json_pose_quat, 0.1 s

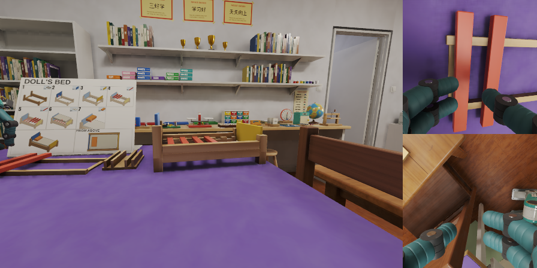R 375 -293 970, 9 0 -100, -100 0 -9, 25, tips 0 -22 145, 12 21 146, -12 21 147. L 232 768 854, 18 -24 -96, 58 -76 30, 23, tips 0 21 146, 12 -19 146, -12 -19 147. Base. Head 34 9. Camera 170 52 948, 82 56 -15, 56 -83 0
{"right": {"position": [0.375, -0.293, 0.970], "rotation": [0.030, -0.707, 0.706, -0.032], "gripper": 0.025, "thumb": [0.000, -0.022, 0.145], "index": [0.012, 0.021, 0.146], "middle": [-0.012, 0.021, 0.147]}, "left": {"position": [0.232, 0.768, 0.854], "rotation": [0.142, 0.936, 0.318, 0.048], "gripper": 0.023, "thumb": [0.000, 0.021, 0.146], "index": [0.012, -0.019, 0.146], "middle": [-0.012, -0.019, 0.147]}, "base": [0.000, 0.000, 0.000], "head": [0.598, 0.149]}

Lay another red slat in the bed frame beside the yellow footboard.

{"right": {"index": [0.012, 0.020, 0.146]}, "left": {"position": [0.224, 0.779, 0.838], "rotation": [0.140, 0.936, 0.319, 0.047]}}
